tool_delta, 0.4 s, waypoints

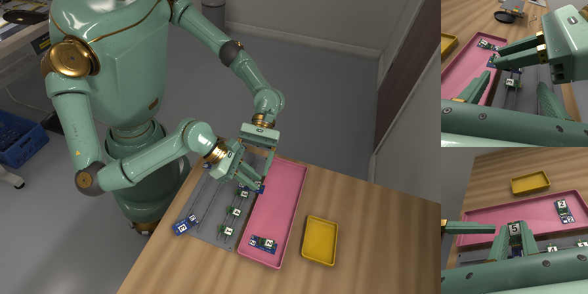R 94 645 454, 76 58 -28, -35 0 -94, 21. L 85 653 508, -30 47 -83, -94 0 34, 81. Camera 732, 0 74 67, 100 0 0

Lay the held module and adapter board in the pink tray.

R519547557499501504489 L488490427500500500500
